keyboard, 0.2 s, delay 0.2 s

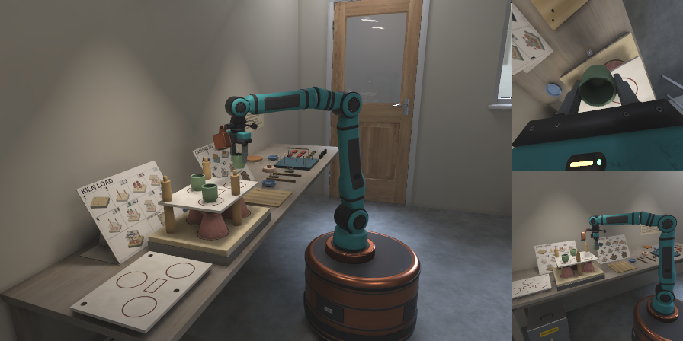R -85 376 1520, 0 100 0, 75 1 -66, 57. Base. Camera 648, -1 27 96, 100 3 0

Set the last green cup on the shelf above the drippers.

> a5 f7 s27 x10
